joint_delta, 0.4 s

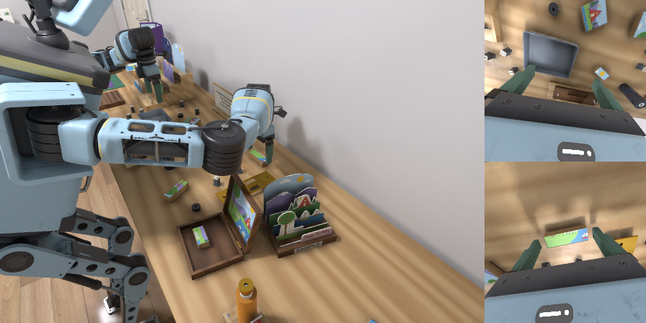R joints 106 34 -82 80 79 -89 44, 591 -217 36, 0 -1 -100, 2 -100 1, 100. L joints 96 45 -53 129 90 -115 79, 391 202 156, 0 0 -100, 0 -100 0, 110. Torso joints 383. Base. Camera 113 -894 605, 42 69 -59, 84 -54 -4

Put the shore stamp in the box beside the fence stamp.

R499499484495503516499500 L497501498500497502499500 T502 B500500500
